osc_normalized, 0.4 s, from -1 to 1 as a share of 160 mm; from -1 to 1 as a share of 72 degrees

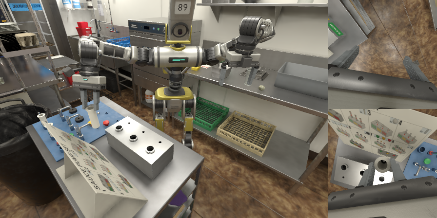R 518 -394 308, 33 -9 -94, -24 -97 1, 38. L 452 199 372, 0 0 -100, 0 100 0, 110. Base. Camera 1055 -130 646, -83 4 -55, 5 100 0

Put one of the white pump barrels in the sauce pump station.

[0.133, 0.536, -0.160, -0.003, 0.001, -0.160, 1.00, 0.000, 0.000, 0.000, 0.000, 0.000, 0.000, -1.00, 0.000, 0.000, 0.000]
